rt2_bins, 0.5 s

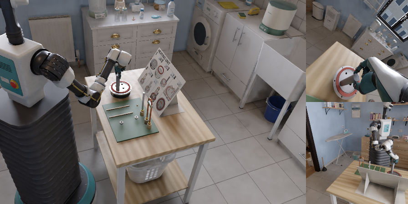R 530 -195 170, 0 0 -100, 72 70 0, 8, tips 8 31 124, 21 63 125, 7 45 70, -10 41 62, -22 41 56. Base. Camera -731 -965 1233, 70 28 -65, 44 -89 9

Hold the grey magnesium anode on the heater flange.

0 128 128 128 128 128 128 216 128 117 130 125 140 130 128 128 128 128 128 128 128 128 128 128 128 128
